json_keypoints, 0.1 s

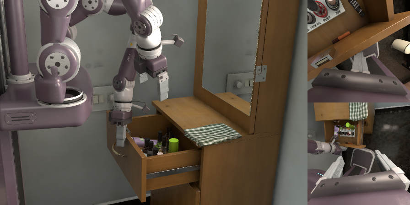R 321 -125 943, 16 36 -92, 39 -88 -28, 94. L 255 98 659, -9 -22 -97, -46 -85 24, 0. Base. Camera 79 -1214 1299, 21 92 -34, 98 -21 2
{"right": {"points": [302.2, -168.2, 1053.7, 299.1, -74.9, 959.2, 343.7, -175.0, 927.7]}, "left": {"points": [265.5, 124.7, 776.0, 250.3, 89.7, 661.8, 259.6, 106.8, 657.1]}, "base": [0.0, 0.0, 0.000]}

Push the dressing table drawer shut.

{"right": {"points": [302.4, -168.1, 1053.7, 299.4, -74.9, 959.1, 344.0, -175.0, 927.7]}, "left": {"points": [289.6, 130.2, 777.5, 292.2, 95.2, 662.3, 302.1, 112.3, 659.1]}}
